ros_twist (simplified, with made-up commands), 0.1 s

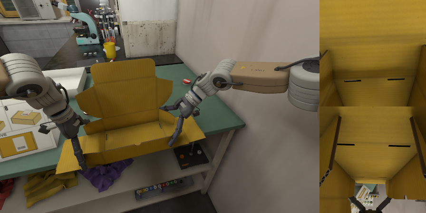R 513 -113 43, -5 70 -71, -100 -6 1, 126, tips 0 -89 136, 0 89 137. L 494 162 27, 2 -19 -98, 100 7 0, 126, tips 0 98 129, 0 -96 134. Base. Head -12 38. Camera 121 -18 462, 77 -16 -62, -21 -98 0

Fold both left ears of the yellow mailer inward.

right_twist: {linear: {x: 0.000, y: 0.000, z: 0.000}, angular: {x: 0.00, y: 0.00, z: 0.00}}
right_gripper: {position: 0.126}
right_thumb: {thumb_x: 0.000, thumb_y: 0.000, thumb_z: 0.000}
right_index: {index_x: 0.000, index_y: 0.000, index_z: 0.000}
left_twist: {linear: {x: -0.007, y: -0.003, z: 0.022}, angular: {x: 0.00, y: 0.00, z: 0.00}}
left_gripper: {position: 0.126}
left_thumb: {thumb_x: 0.000, thumb_y: 0.000, thumb_z: 0.000}
left_index: {index_x: 0.000, index_y: 0.010, index_z: 0.002}
cmd_vel: {linear: {x: 0.000, y: 0.000}, angular: {z: 0.00}}
head: {pan: 0.00, tilt: 0.00}
